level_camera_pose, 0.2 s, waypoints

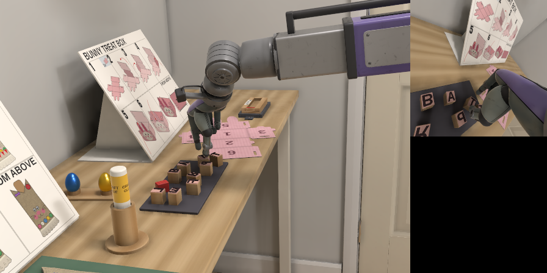R -29 364 1023, 0 100 0, -37 0 93, 13, tips 15 25 122, 16 70 123, 7 36 87, -9 31 78, -19 32 71. Base. Camera 418, -2 31 95, 100 6 0
R493591506500600500463500593013t500500500i500500500m500500500r500500500l500500500 B500500500

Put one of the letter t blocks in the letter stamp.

R492593506500600500462500593014t500499500l501500500 B500499500
